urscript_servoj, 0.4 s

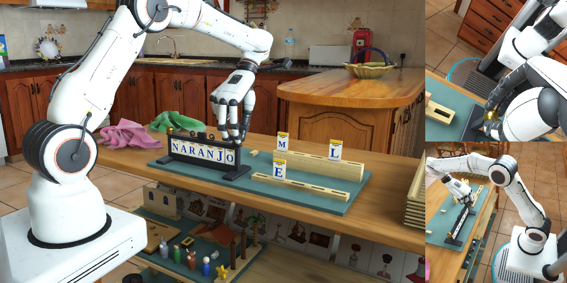R joints 11 33 75 -58 139 121, 544 -138 131, 1 -2 -100, -100 10 -1, 15, tips 20 47 177, 34 83 178, 9 84 178, -14 60 80, -31 59 72. Torso joints 395. Camera -350 -650 425, 79 54 -29, 56 -83 -1
servoj([0.1997, 0.5717, 1.3090, -1.0076, 2.4242, 2.1180])
rq_move(226)
set_thumb([0.020, 0.047, 0.177])
set_index([0.034, 0.083, 0.178])
set_middle([0.009, 0.084, 0.178])
set_ring([-0.014, 0.060, 0.080])
set_little([-0.031, 0.059, 0.072])
set_torso([0.395])

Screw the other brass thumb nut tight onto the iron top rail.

servoj([0.3808, 0.5598, 1.3319, -0.4928, 2.2721, 2.8441])
rq_move(254)
set_thumb([0.022, 0.060, 0.174])
set_index([0.033, 0.076, 0.176])
set_middle([0.009, 0.080, 0.176])
set_ring([-0.015, 0.061, 0.079])
set_little([-0.030, 0.059, 0.072])
